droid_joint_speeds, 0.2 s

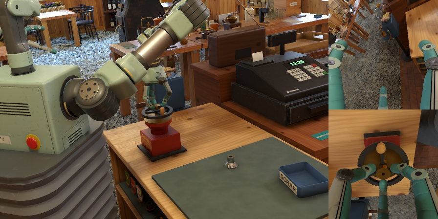R joints -48 142 45 116 -87 74 118, 435 -218 1075, 0 0 -100, -19 98 0, 34, tips 0 -25 147, 21 13 147, -22 13 147. L joints 96 68 -44 144 -130 104 -73, 419 239 1302, 82 -29 -50, -39 -91 -11, 142, tips 0 82 147, 71 -41 147, -71 -41 147. Torso joints 417. Base. Camera -832 -773 1590, 86 36 -36, 35 -93 -10

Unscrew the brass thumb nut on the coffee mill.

[-0.01, 0.02, -0.02, 0.02, -0.01, -0.05, 1.71, 0.76, 0.000, 0.000, 0.000, 0.000, 0.000, 0.000, 0.000, 0.000, 0.000, 0.00, 0.00, 0.00, 0.00, 0.00, 0.00, 0.00, 0.00, 0.000, 0.000, 0.000, 0.000, 0.000, 0.000, 0.000, 0.000, 0.000, -0.001, 0.000, 0.000, 0.00]
